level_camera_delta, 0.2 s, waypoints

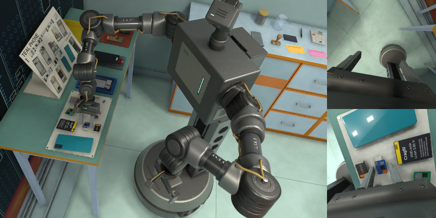R -203 1187 830, -4 96 -27, -98 1 18, 39. L 147 971 432, 0 100 0, -46 0 89, 110. Base. Camera 2011, 12 77 63, 99 -15 0

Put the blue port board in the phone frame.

R500499500500500500484 L500500500 B500500500
